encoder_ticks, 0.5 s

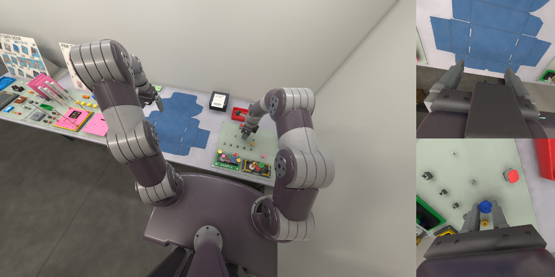R joints -12 38 28 82 0 32 123, 479 -96 37, -1 0 -100, 94 -34 -1, 28. L joints 33 27 6 95 0 53 -33, 417 417 212, 0 0 -100, 0 -100 0, 94. Torso joints 698. Base. Camera 7 18 753, 48 12 -87, 24 -97 0
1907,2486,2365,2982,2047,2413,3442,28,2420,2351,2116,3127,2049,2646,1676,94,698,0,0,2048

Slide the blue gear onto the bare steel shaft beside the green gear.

1910,2408,2348,3023,2048,2466,3439,0,2420,2350,2117,3128,2049,2646,1676,94,698,0,0,2048
